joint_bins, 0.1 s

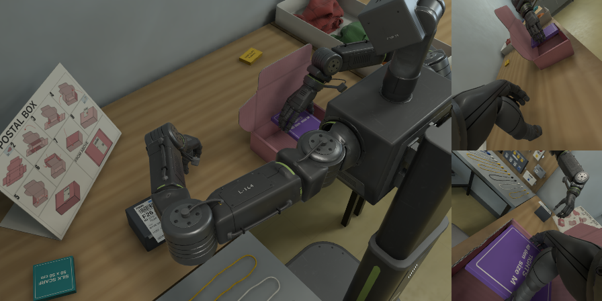R joints 53 54 -70 132 80 -59 -20, 338 -68 108, 0 4 -100, -1 100 4, 81, tips 13 -20 98, 18 98 100, 3 97 101, -10 96 99, -24 88 86. L joints 94 88 -105 119 110 -51 -45, 399 301 142, 0 0 -100, -43 90 0, 49, tips 13 -9 104, 17 -70 106, 4 -70 105, -10 -70 102, -23 -72 92. Torso joints 696. Base. Camera -261 759 1076, 50 -44 -74, -66 -76 1

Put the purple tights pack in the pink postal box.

124 127 125 125 125 131 124 255 128 128 128 128 128 128 128 128 128 128 128 128 128 128 128 128 128 128 128 128 128 128 156 128 128 128 128 128 128 128 128 128 128 128 128 128 128 128 128 128 128 128
